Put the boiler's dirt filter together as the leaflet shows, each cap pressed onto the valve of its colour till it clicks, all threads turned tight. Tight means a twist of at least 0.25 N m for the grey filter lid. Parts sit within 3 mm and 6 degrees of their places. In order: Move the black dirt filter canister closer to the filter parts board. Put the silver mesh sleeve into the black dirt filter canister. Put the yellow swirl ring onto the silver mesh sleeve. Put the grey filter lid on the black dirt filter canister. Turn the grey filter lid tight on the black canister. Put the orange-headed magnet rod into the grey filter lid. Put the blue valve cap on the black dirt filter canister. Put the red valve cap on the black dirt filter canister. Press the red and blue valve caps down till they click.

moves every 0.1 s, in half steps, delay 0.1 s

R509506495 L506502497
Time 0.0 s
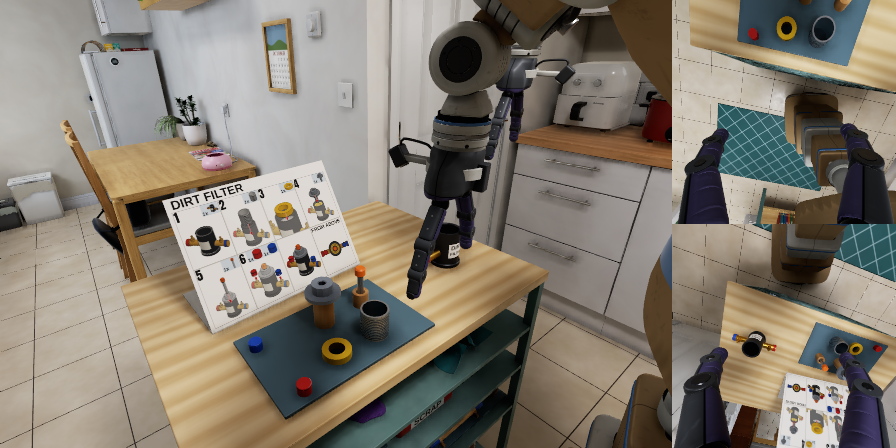C525 R577545429496600504438501421126t500426646i500574647e642475425 L532564356496600500563502577126t500575646i500426647e536483298

B503500495
L509502497 B510499483
B519497468
B527495456
B532494447
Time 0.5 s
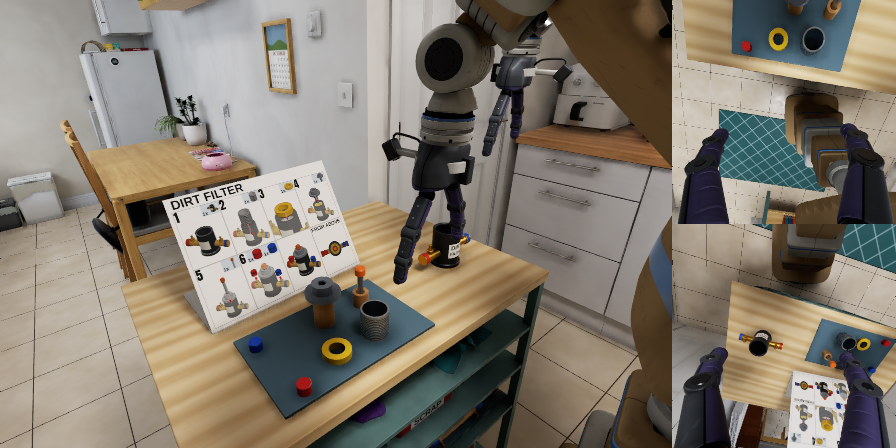C525 R579545439497600505432502426126t500426646i500574647e644475430 L529564370496600501570502572126t500575646i500426647e528483312

B533494444
B531495447
B525496458
R511506488 B517497472
R511506488498502499500 B508499487
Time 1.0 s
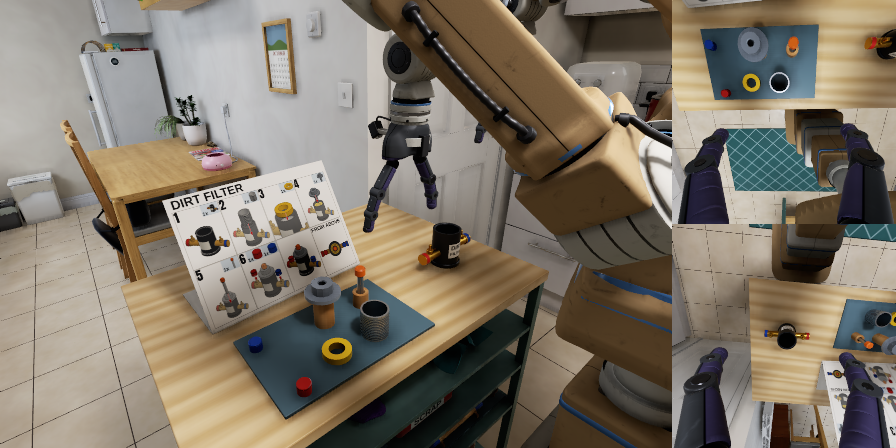C525 R587545459497600506421501439126t500426646i500574647e650475438 L525564400496600501581503559126t500575646i500426647e515483341

hold
hold
hold
hold
L507502500
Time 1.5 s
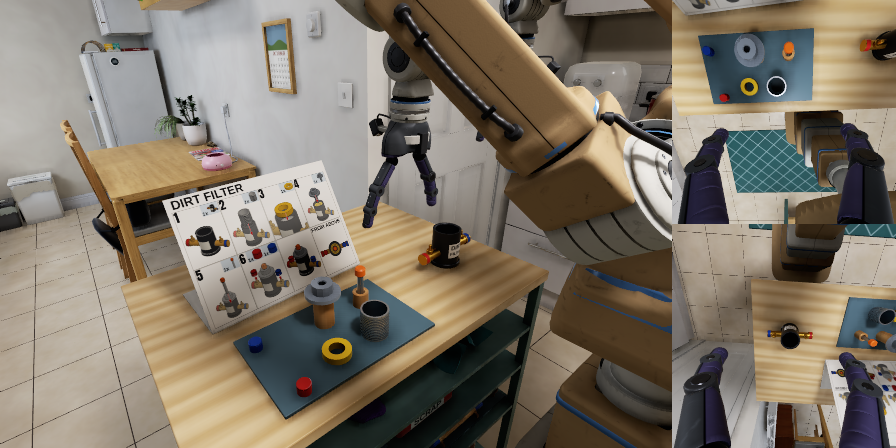C525 R588545459498600506420502439126t500426646i500574647e650475438 L526564400496600502581502559126t500575646i500426647e515483342

hold
hold
R500522500501486503500t500505500i500494500 L506502494
R492544509502468504500t500512500i500488500
R482574521505444508500t500511500i500489500
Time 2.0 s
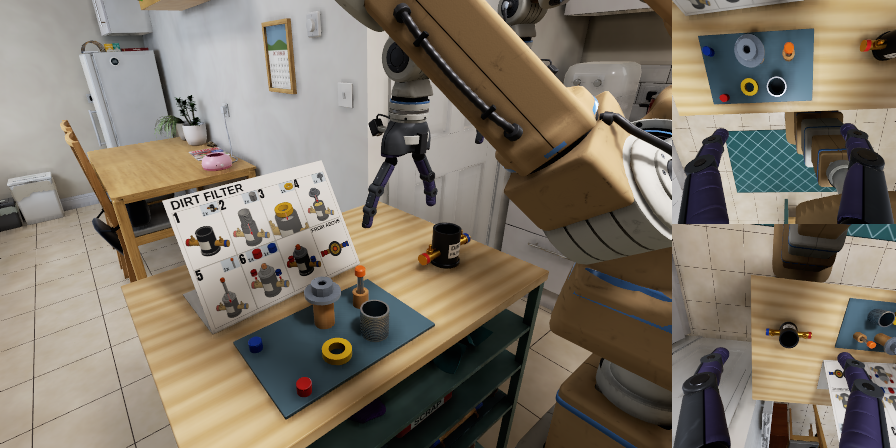C525 R586549461496600506428501431119t500432646i500567647e650476441 L525564400496600501581502559126t500575646i500426647e515483342

R474598529507424512500t500509499i500490499
R469614534506412516500t500507500i500490500
R467614536504410519500t500506500i500496500
R467614536502408520500t500505500i500496500
R467614536499408521500t500503501i500487500e459612569
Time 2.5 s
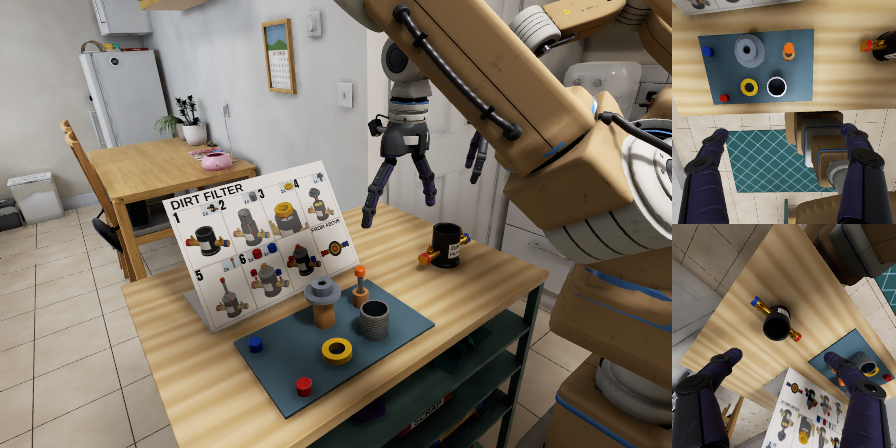C525 R576576470479598500496499400094t500445646i500555647e649489457 L525564400496600501581502559126t500575646i500426647e515483342

R466610538497412519500t500499500i500498500e449632562
R474604529494418517500t500501500i500496500e438634541
R488584511494438513500i500505500
R498558499495458508500
R504528493498480503500
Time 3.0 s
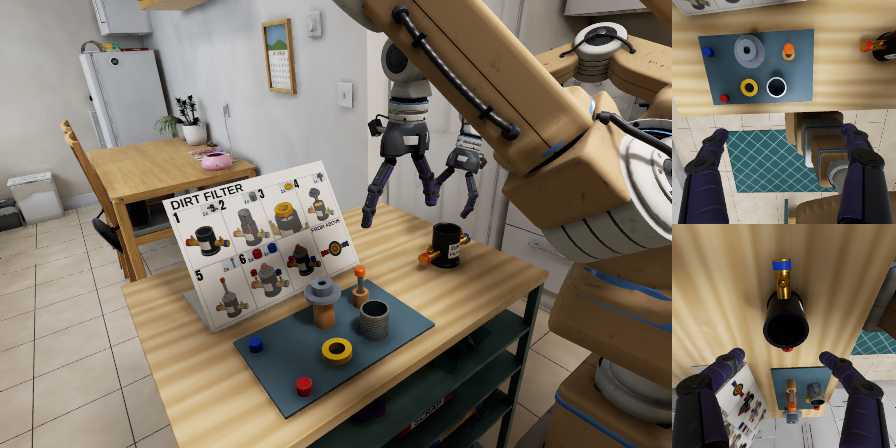C525 R568599477473594479557498418089t500446646i500552647e643511467 L525564400496600501581503559126t500575646i500426647e515483342

hold
R512508484498498499500
hold
hold
hold
hold
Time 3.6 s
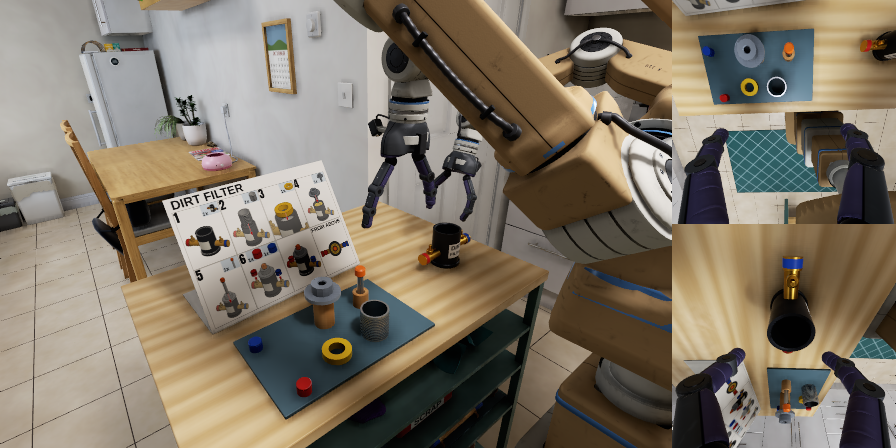C525 R568599477473594479559499419090t500446646i500553647e642511467 L525564400496600501581503559126t500575646i500426647e515483342

R516510482
R517512480
hold
hold
hold
R516522479
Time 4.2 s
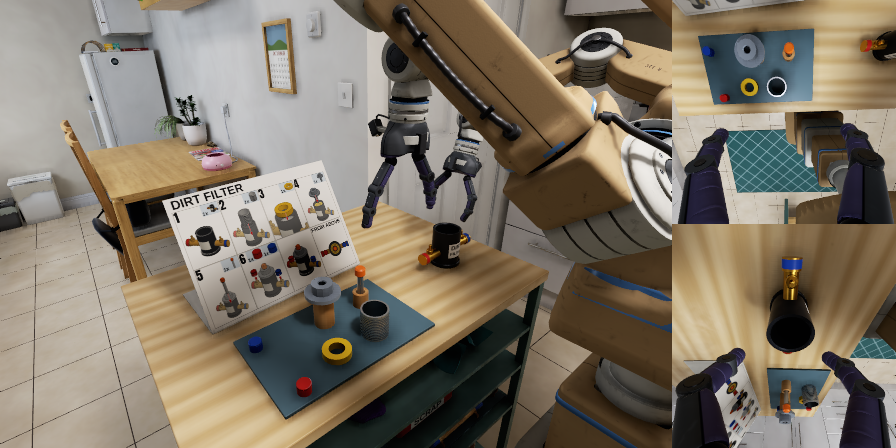C525 R568600477473594479559499419090t500446646i500553647e643512467 L525564400496600501581503559126t500575646i500426647e515483342

R516534475499498497500
R516550472
R516560472t500506500i500496500e465568499
R513560475
R515556481i500496500
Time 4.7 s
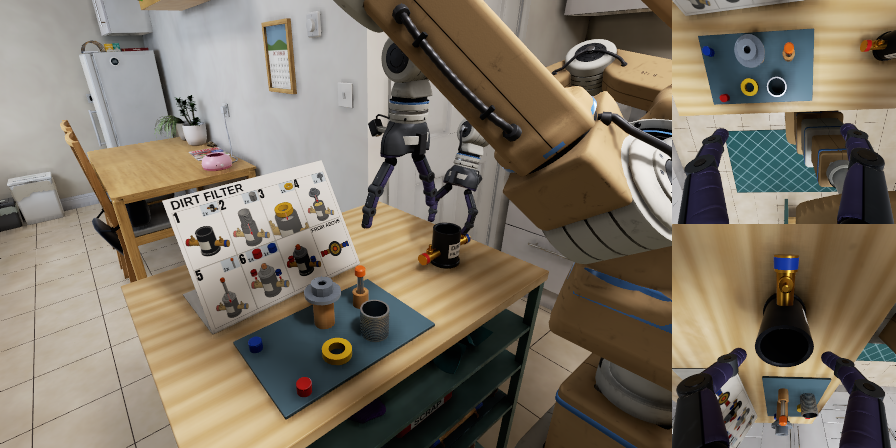C525 R569611474473594479559499419083t500451646i500550647e642519469 L525564400496600501581502559126t500575646i500426647e515483342

R514546483i500496500
R512536484i500496500
R512522484t500501500i500496500
Rt500503500i500495500
hold
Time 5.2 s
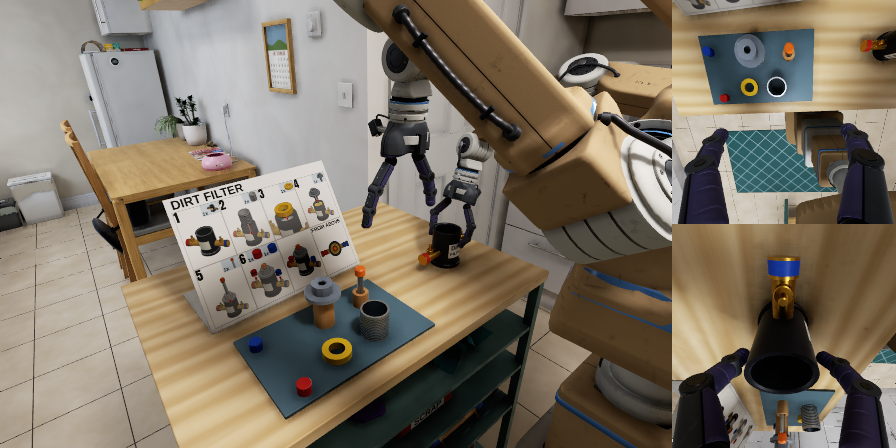C525 R569617474473594479559499419077t500452646i500546647e641523469 L525564400496600501581503559126t500575646i500426647e515483342

R514506483498498499500t500503500i500495500
Rt500503500i500495500
Ri500495500
Rt500504500i500492499
Rt500517497i500473494
Rt500530494i500457486
R510496478t500534492i500452482
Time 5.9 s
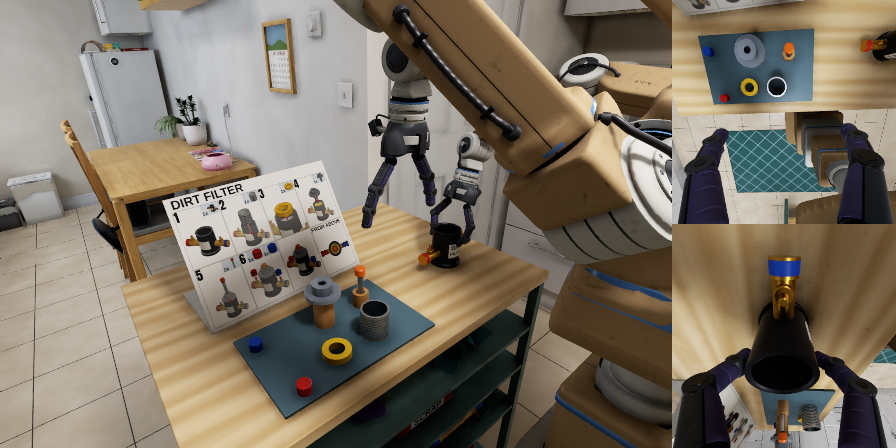C525 R569617474472594479559500419066t500457646i500539646e641523469 L525564400496600501581502559126t500575646i500426647e515483342

R502484468499500497500t500536490i500450480
R485476445500512500500i500451480
R473472423500528500500
R471470408498538499500
R469472404500544500500
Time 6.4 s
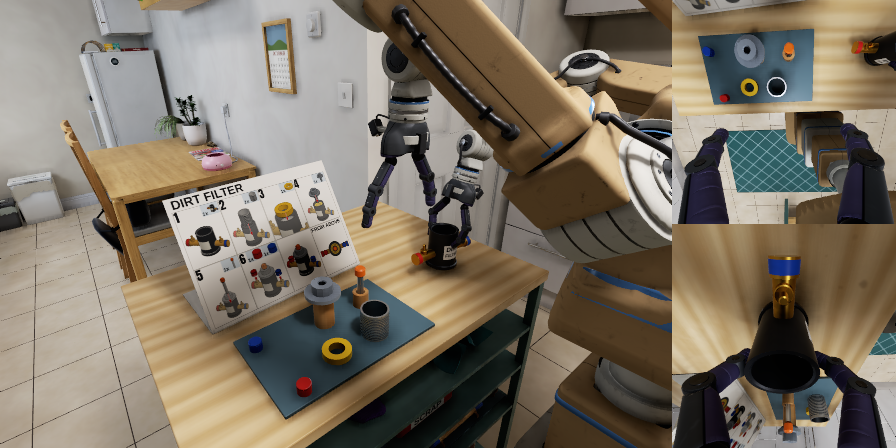C525 R562612462469594485544500410064t500458646i500538647e639521467 L525564400496600501581503559126t500575646i500426647e515483342

R466478405500548500500
R465484409499548497500
R467486407498538499500
R471492412500526500500
R479500432
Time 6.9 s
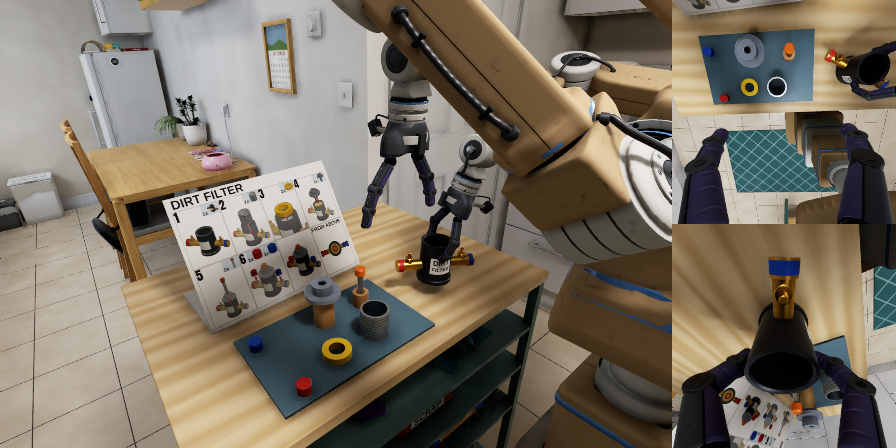C525 R552609439466594497510500400064t500458646i500538646e625521457 L525564400496600501581502559126t500575646i500426647e515483342

R487506456500504500500
R499504483
R507500493
R508496498
hold
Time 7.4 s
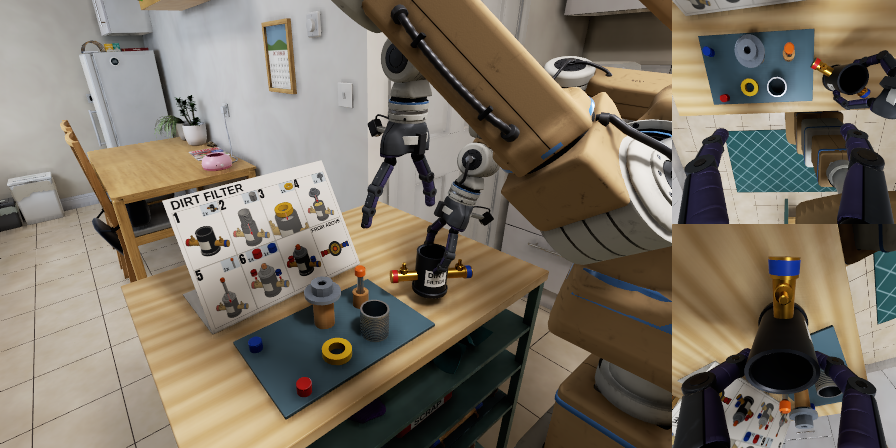C525 R549610433466594497508500400064t500458646i500538646e622523453 L525564400496600501581503559126t500575646i500426647e515483342

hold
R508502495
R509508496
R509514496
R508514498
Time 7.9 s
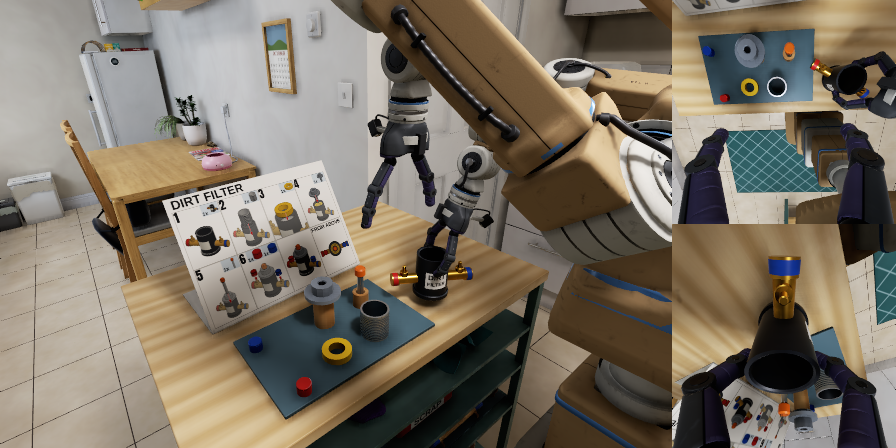C525 R549613433466594497508500400064t500458646i500538646e621524453 L525564400496600501581502559126t500575646i500426647e515483342

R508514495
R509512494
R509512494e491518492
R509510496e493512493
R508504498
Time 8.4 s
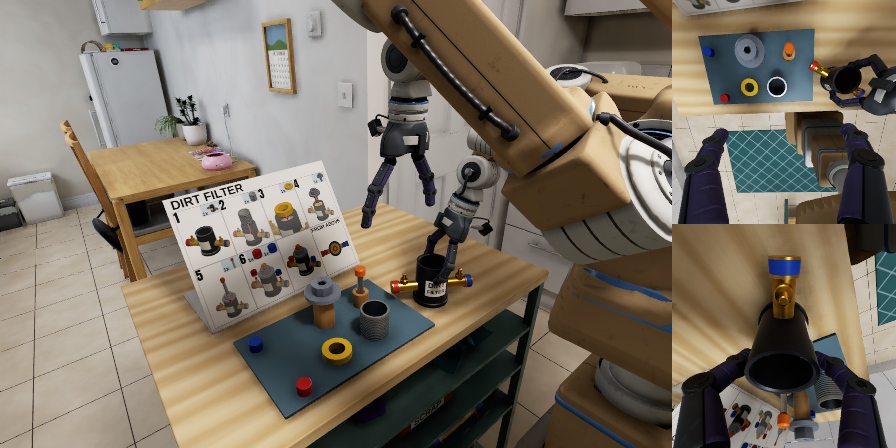C525 R549617433465594497508500400062t500459646i500537646e621526453 L525564400496600501581502559126t500575646i500426647e515483342

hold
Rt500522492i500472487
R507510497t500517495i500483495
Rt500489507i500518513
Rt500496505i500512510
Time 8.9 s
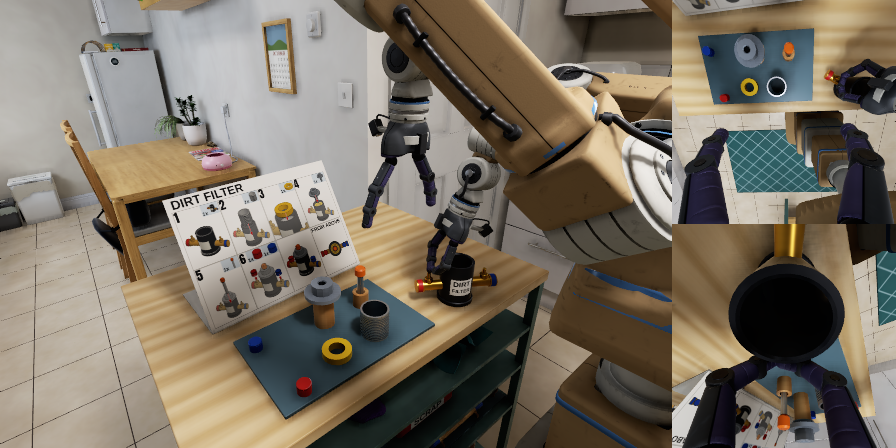C525 R549617433466594497508500400000t500486643i500498637e621526452 L525564400496600501581502559126t500575646i500426647e515483342

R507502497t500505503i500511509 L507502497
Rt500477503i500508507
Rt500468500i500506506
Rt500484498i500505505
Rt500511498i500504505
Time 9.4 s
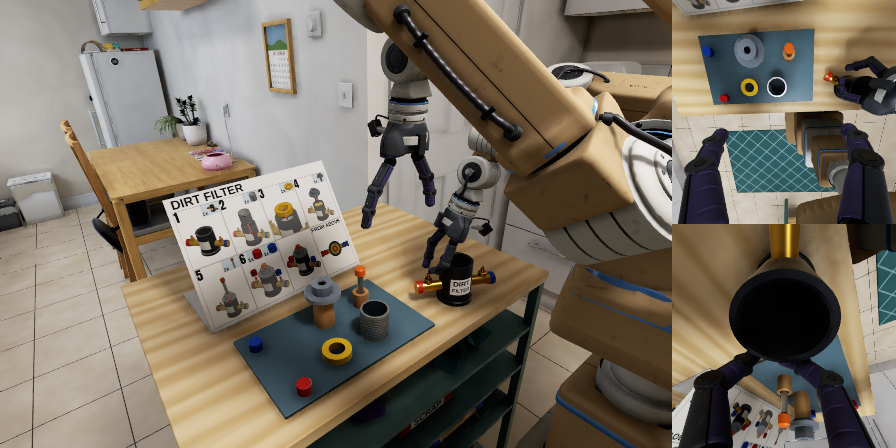C525 R549617433465594497508500400023t500460647i500499642e621526453 L525565400496600501581502559126t500575646i500426647e515483342

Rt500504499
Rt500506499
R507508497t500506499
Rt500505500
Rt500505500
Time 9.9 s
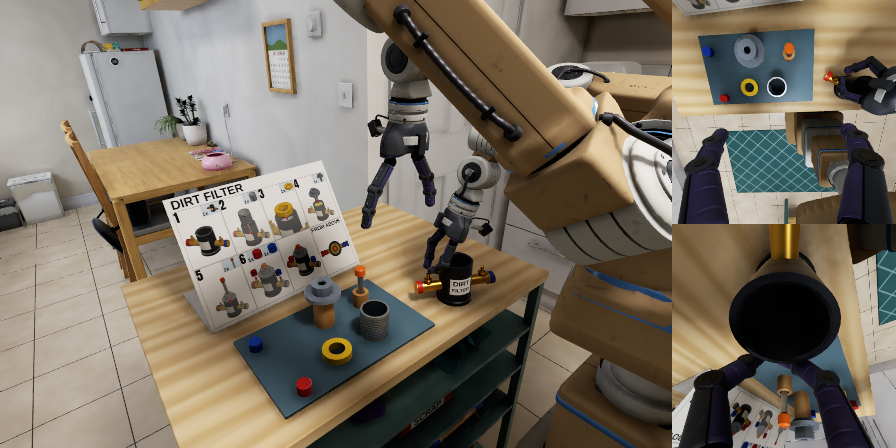C525 R549617433466594497508500400007t500474646i500497643e621526453 L525564400496600501581502559126t500575646i500426647e515483342

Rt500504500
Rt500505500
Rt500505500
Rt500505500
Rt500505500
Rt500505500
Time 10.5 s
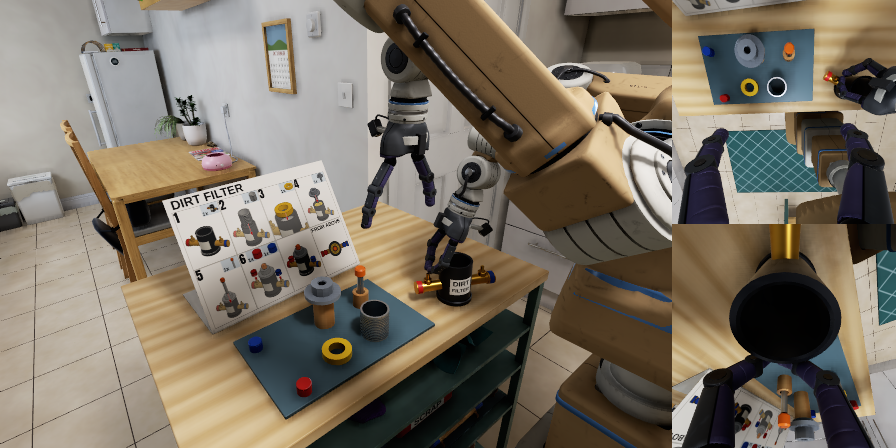C525 R549617433466594497508500400000t500481646i500497643e621526453 L525564400496600501581502559126t500575646i500426647e515483342

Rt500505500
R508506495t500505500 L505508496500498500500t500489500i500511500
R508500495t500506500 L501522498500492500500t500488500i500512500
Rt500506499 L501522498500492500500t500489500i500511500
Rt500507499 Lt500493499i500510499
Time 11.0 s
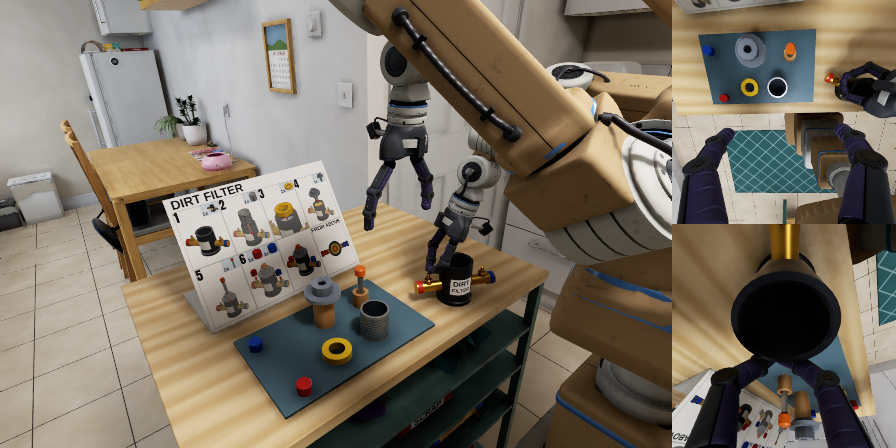C525 R550616433466594498508500400000t500486647i500500644e621526453 L524567400496600501579503561110t500564646i500437647e514485343

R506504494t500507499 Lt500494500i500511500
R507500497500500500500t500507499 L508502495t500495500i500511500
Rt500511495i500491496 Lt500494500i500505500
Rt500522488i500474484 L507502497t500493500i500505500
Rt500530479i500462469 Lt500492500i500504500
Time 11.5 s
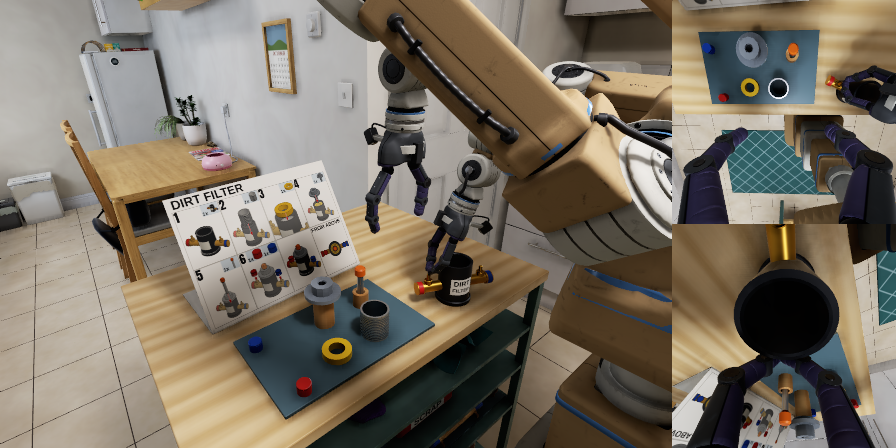C525 R549616433466594497508500400000t500491647i500502646e621525453 L524568400496600501579503562087t500554646i500450647e513485343

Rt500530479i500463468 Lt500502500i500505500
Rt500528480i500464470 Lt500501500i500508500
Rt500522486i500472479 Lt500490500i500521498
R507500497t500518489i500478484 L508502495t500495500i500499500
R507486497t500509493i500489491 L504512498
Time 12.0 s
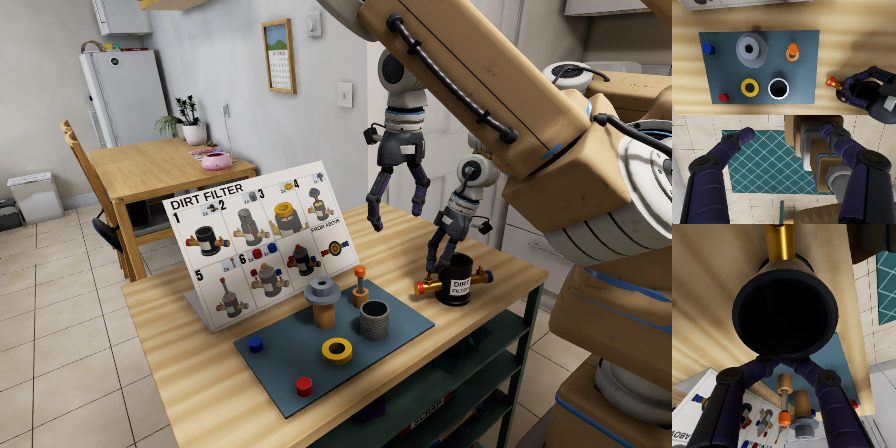C525 R549616433466594497508500400000t500491645i500501644e621525453 L524568400495600501579503562063t500545646i500465646e513485343

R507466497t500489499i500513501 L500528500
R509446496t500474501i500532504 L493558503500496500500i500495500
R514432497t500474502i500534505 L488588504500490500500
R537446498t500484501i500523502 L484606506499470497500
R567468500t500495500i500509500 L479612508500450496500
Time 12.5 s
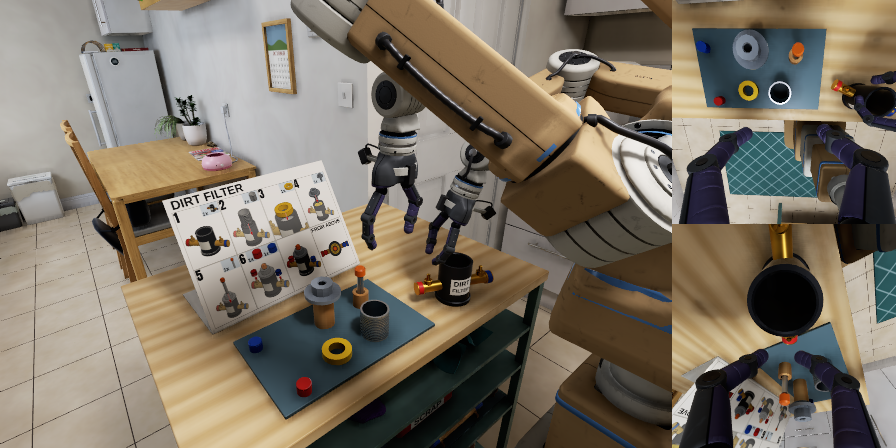C525 R550605433465594498508500400040t500469646i500526647e623518453 L521579401496600501577503564075t500547646i500455647e510491347

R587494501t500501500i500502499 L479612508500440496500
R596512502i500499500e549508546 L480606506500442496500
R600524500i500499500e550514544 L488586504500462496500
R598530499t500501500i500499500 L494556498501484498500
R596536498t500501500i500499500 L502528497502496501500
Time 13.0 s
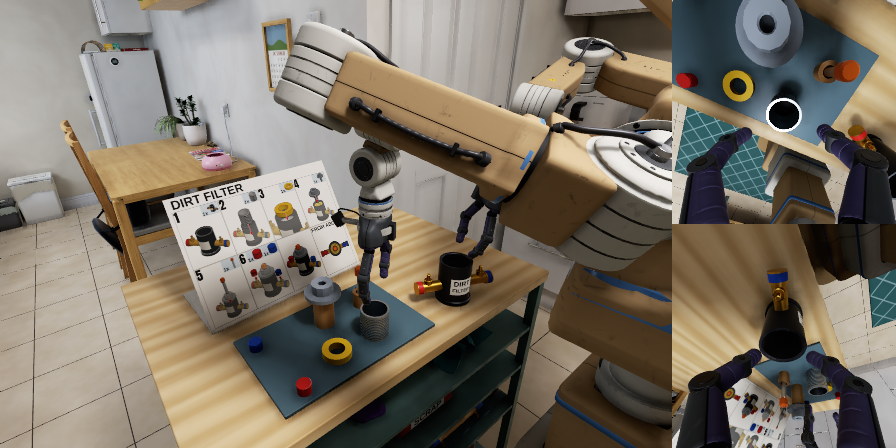C525 R573604435465594498508500400051t500466646i500534647e638515466 L514608404501600499542501591076t500547646i500454647e502511355

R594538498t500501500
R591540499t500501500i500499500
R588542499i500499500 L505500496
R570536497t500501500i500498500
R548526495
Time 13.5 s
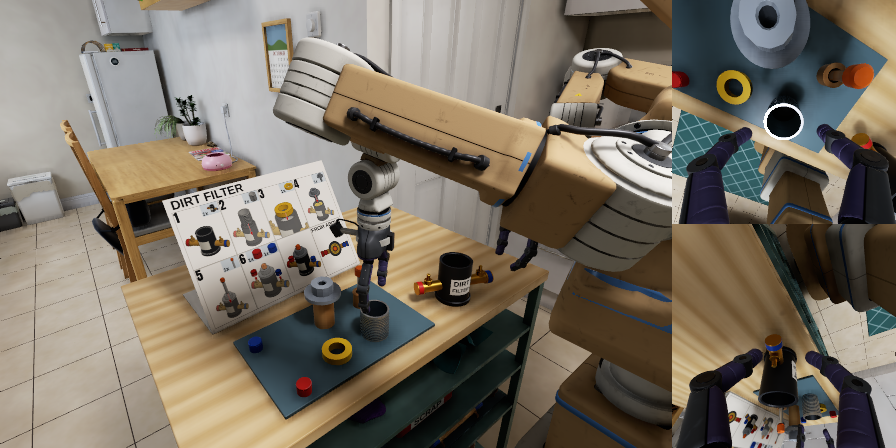C525 R596613436465594497508500400049t500467646i500533647e650523474 L514610404500600500541500591076t500547646i500454647e501512355

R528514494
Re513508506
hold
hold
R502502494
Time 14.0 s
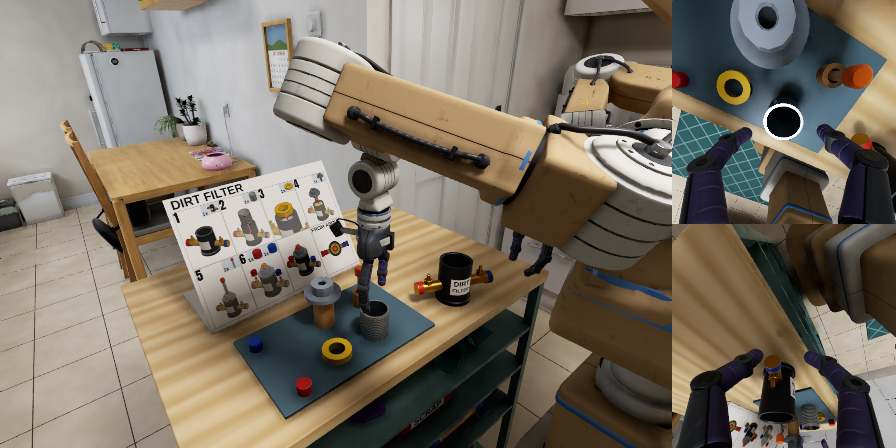C525 R600616436466594497508500400047t500467646i500531647e651523474 L514610404500600500541500591076t500547646i500454647e501511355

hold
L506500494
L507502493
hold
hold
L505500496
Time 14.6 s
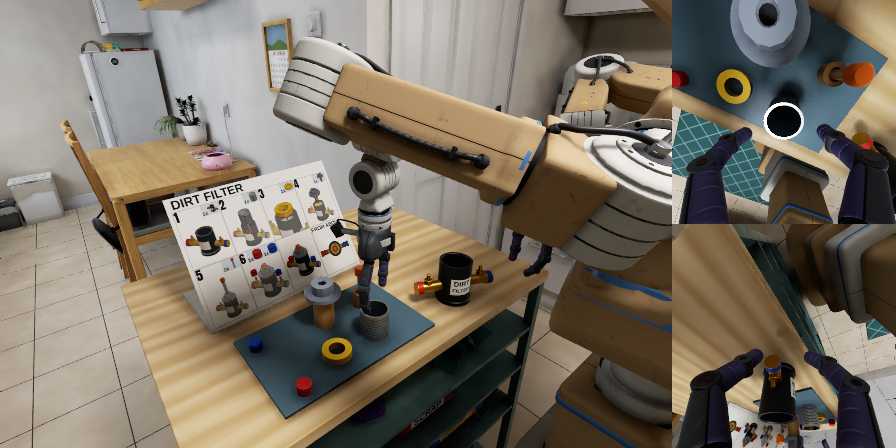C525 R600616436466594497508500400047t500468646i500531647e651523474 L515610404500600500541500591076t500547646i500454647e501511355

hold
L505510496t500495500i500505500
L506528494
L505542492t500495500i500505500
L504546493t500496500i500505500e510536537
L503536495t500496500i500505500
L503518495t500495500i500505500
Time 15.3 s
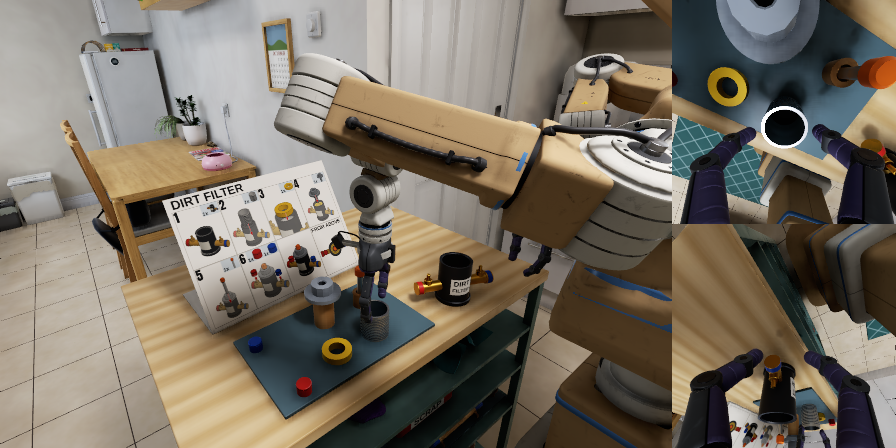C525 R600616436466594497508500400047t500468646i500531647e651523474 L515618404500600499541500591063t500540646i500461647e501516358

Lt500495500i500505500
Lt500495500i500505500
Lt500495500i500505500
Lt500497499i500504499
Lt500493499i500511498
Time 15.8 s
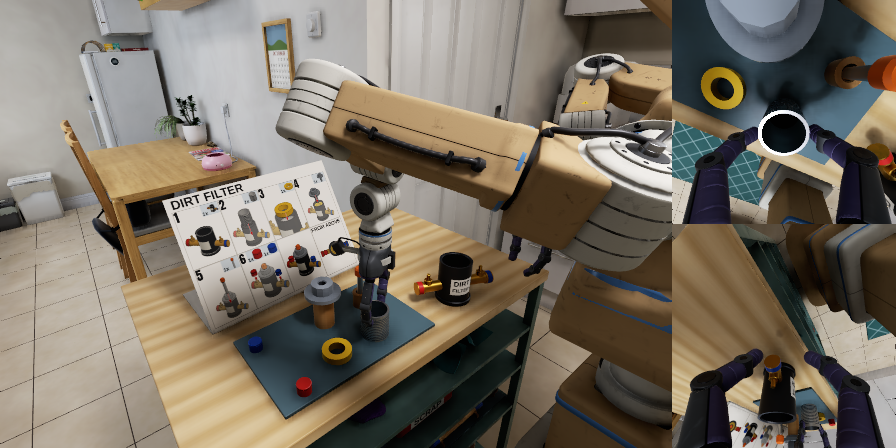C525 R600616436466594497508500400047t500467646i500531647e651523474 L515619404500600500541500591053t500535646i500465647e501517358

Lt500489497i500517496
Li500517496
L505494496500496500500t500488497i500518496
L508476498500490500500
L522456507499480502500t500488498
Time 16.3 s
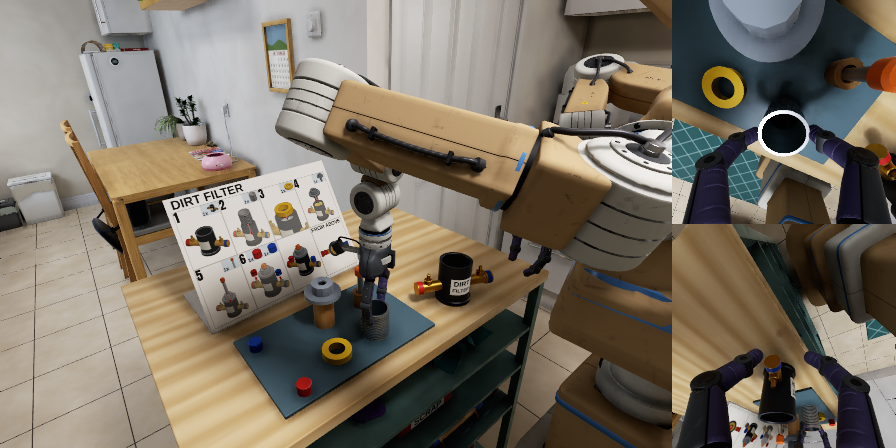C525 R600616436466594497508500400047t500467646i500531647e651523474 L515617404500600500538500592051t500534646i500466646e501515357

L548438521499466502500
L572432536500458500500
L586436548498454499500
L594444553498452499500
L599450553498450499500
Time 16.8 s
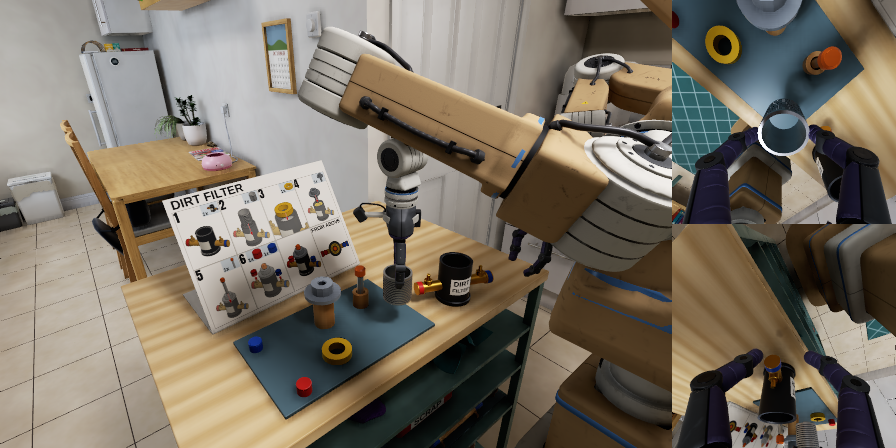C525 R600616436466594497508500400047t500468646i500531647e651523474 L532601415500600500502500600051t500534646i500466646e511508367

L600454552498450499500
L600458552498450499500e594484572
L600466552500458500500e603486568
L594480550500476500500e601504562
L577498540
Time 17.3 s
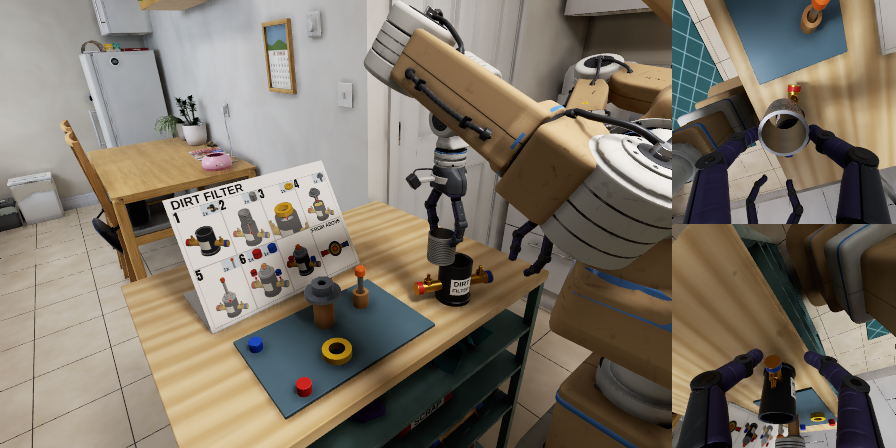C525 R600616436466594497508500400047t500468646i500531647e651523474 L555591429499600499466501594051t500534646i500466646e528502380

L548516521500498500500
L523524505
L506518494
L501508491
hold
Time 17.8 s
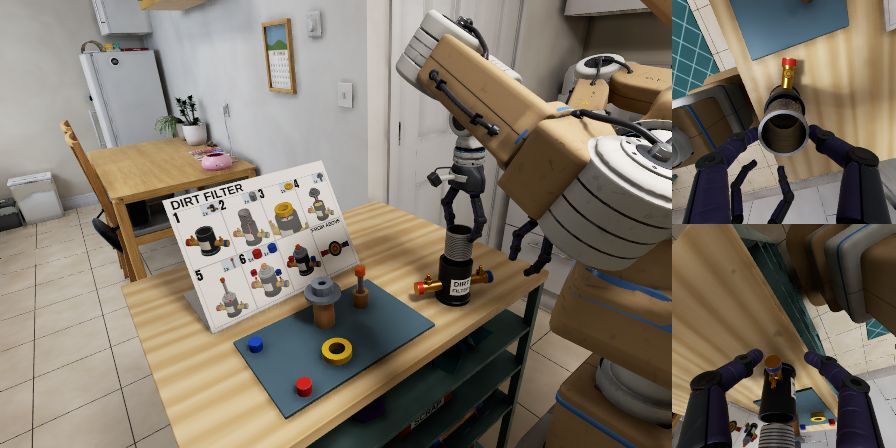C525 R600616436465594497508500400047t500468646i500531647e651523474 L563593435499600499465501593051t500534646i500466646e540505387

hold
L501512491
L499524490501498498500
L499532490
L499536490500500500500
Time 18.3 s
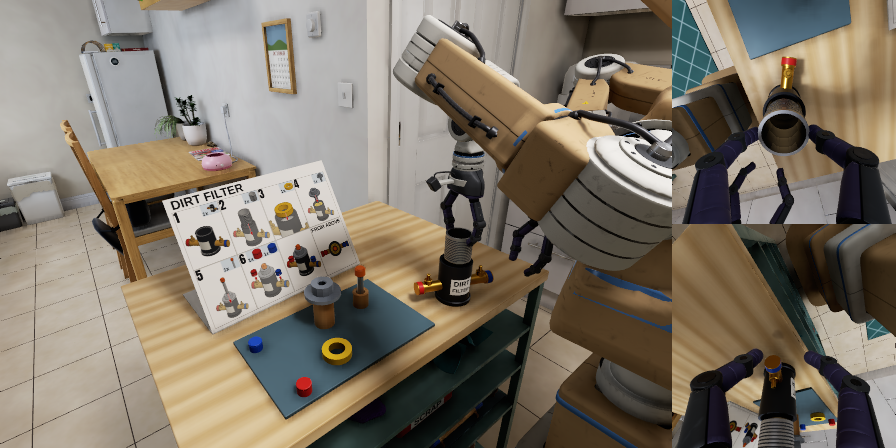C525 R600616436465594497508500400047t500468646i500531647e651523474 L563596435500600500464500593051t500534646i500466646e539506387

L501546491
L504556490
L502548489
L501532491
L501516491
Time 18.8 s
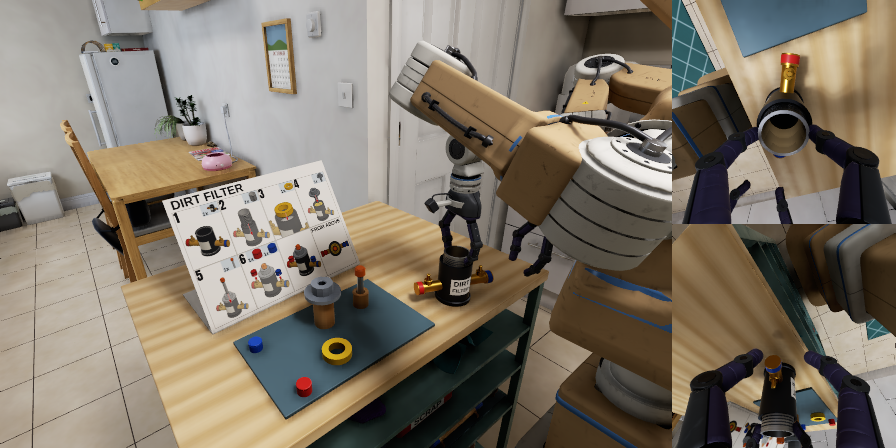C525 R600616436465594497508500400047t500468646i500531647e651523474 L563608435500600500465500593051t500534646i500466646e538514390

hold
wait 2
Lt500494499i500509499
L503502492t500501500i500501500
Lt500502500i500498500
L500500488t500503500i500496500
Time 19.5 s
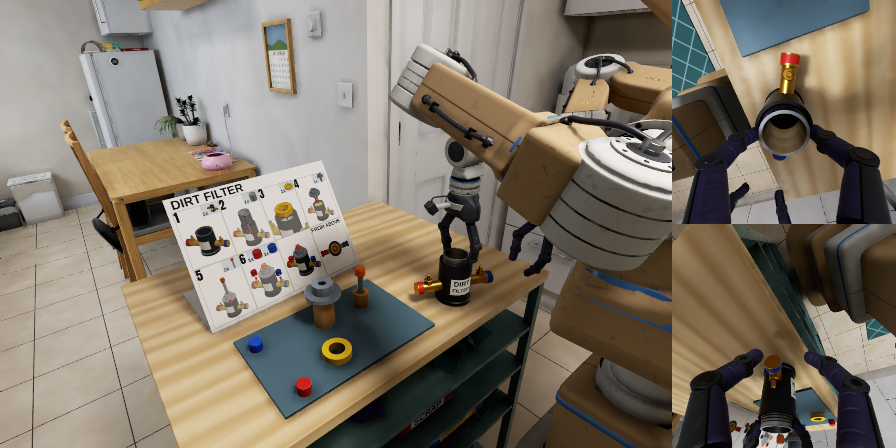C525 R600616436465594497508500400047t500468646i500531647e651523474 L563608435500600500465500593053t500536646i500466646e538514390

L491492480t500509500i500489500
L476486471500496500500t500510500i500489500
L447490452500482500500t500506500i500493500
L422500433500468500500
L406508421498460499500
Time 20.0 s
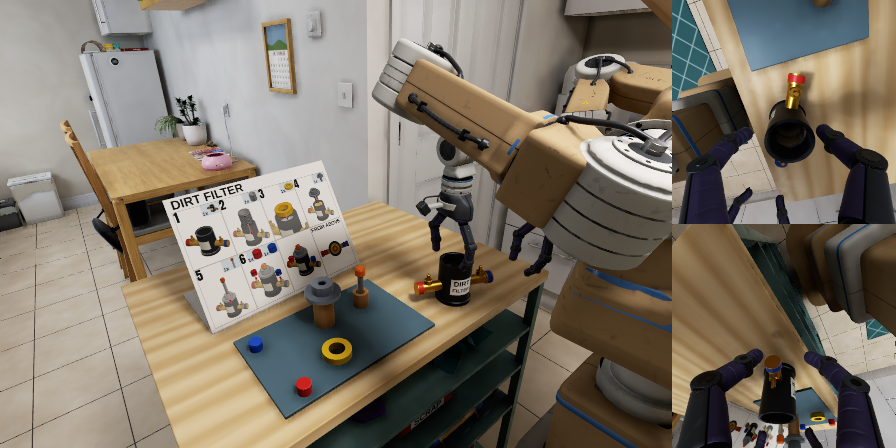C525 R600616436465594497508500400047t500468646i500531647e651523474 L553606427500600501454499589074t500546646i500455646e525512383

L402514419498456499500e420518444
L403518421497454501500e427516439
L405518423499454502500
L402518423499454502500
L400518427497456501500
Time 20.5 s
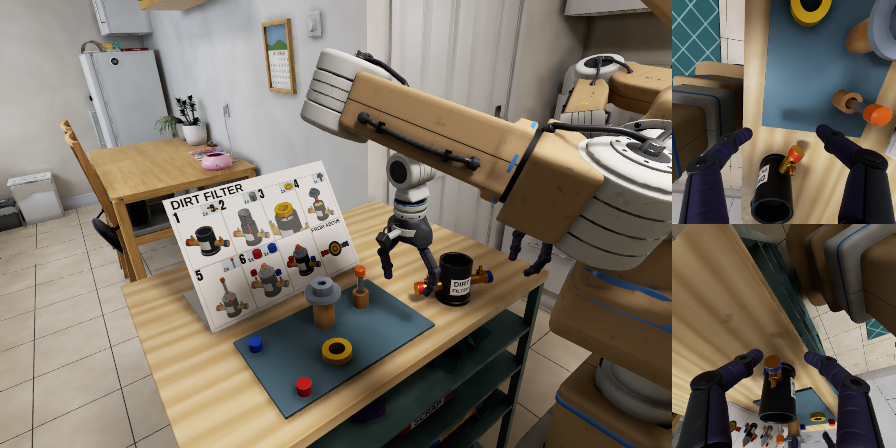C525 R600616436465594497508500400047t500468646i500531647e651523474 L526610408500600501422500563074t500546646i500455646e504515361

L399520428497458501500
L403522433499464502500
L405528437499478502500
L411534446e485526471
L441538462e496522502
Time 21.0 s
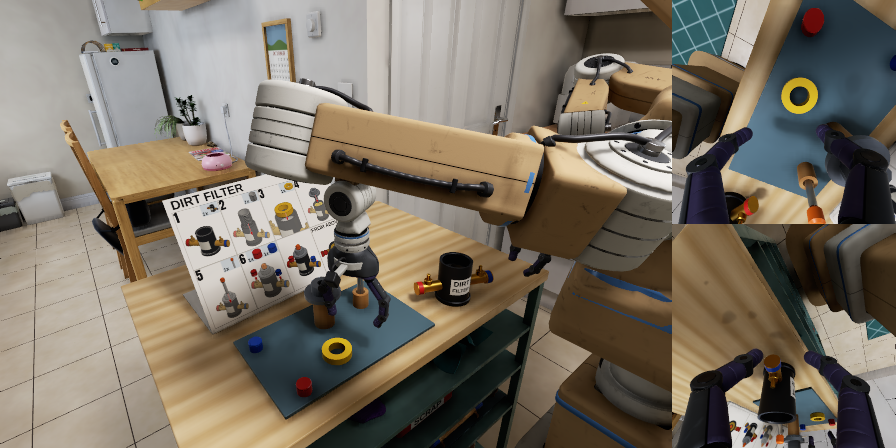C525 R600616436466594497508500400047t500468646i500531647e651523474 L499617391501600500409501541074t500546646i500455646e493521340

L471534482e501524524
L494522491
hold
hold
L505500496500498500500
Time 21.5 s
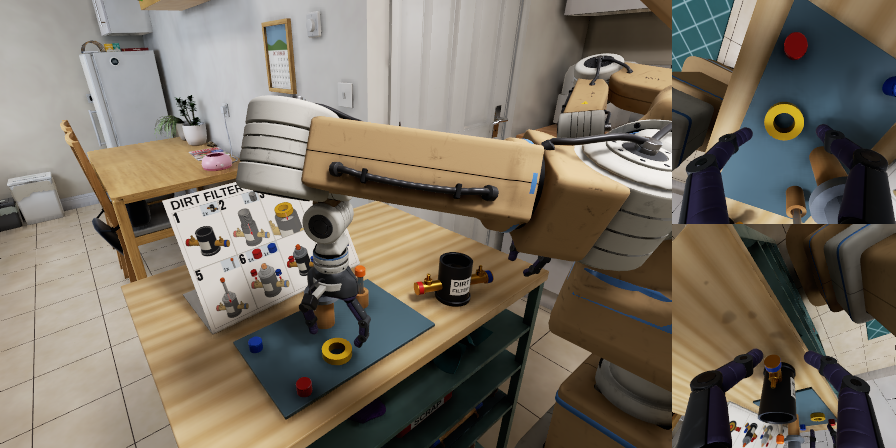C525 R600616436466594497508500400047t500468646i500531647e651523474 L495621389500600500409500541074t500546646i500455646e493523338

L505504496t500495500i500505500
L506520499
L507534500t500495500i500505500
L508542498t500495500i500505500
L507540497t500495500i500505500
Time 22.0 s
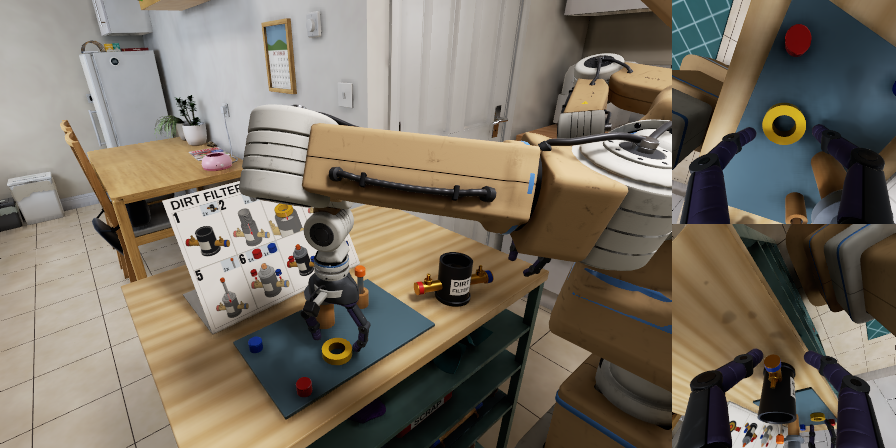C525 R600616436466594497508500400047t500468646i500531647e651523474 L496627390500600500409500541062t500540646i500461646e493527341

L505524496t500495500i500505500
Lt500495500i500505500
Lt500495500i500505500
L503500495t500497500i500504500
Lt500494498i500511498
Lt500490497i500517496
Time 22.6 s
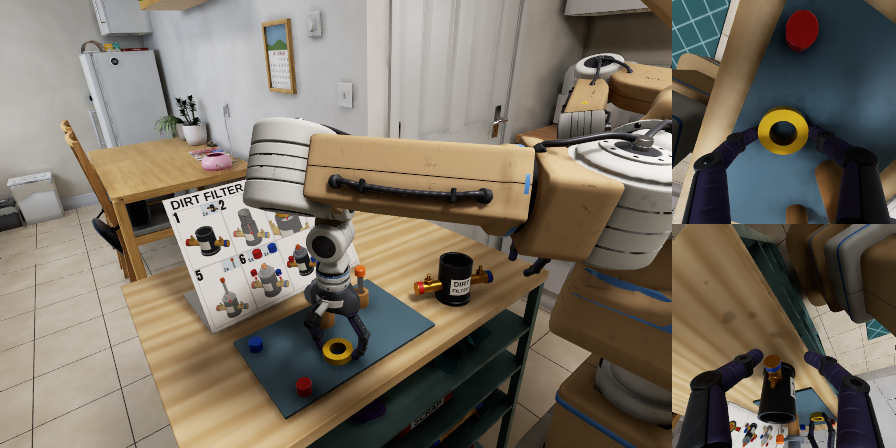C525 R600616436466594497508500400047t500468646i500531647e651523474 L496630390500600500409500541053t500534646i500465647e493528341

Lt500489497i500517496
Lt500488498i500517497
L505496496
L510482499500494500500i500517497
L518464505500486500500
L545448522499476502500
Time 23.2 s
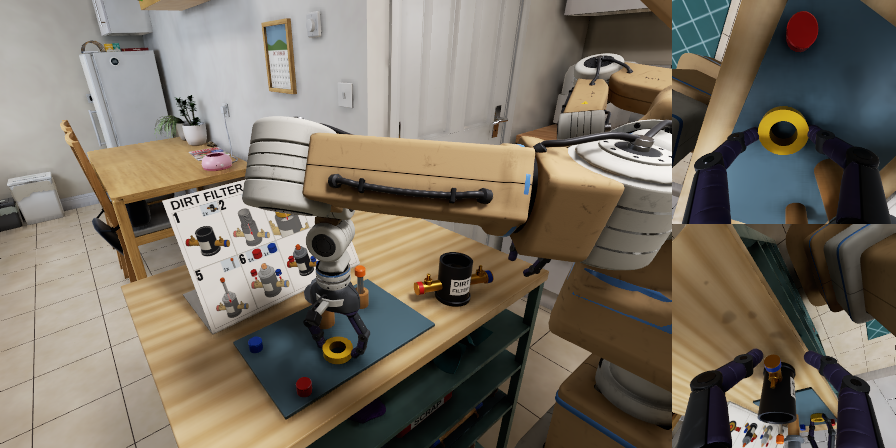C525 R600616436466594497508500400047t500468646i500531647e651523474 L496628390500600501407500538052t500534646i500466646e493527341

L574438540497468501500
L593440555498462499500e539472596
L602446560498460499500e546480603
L607454563498458499500e554486605
L606462561498460499500e565484606
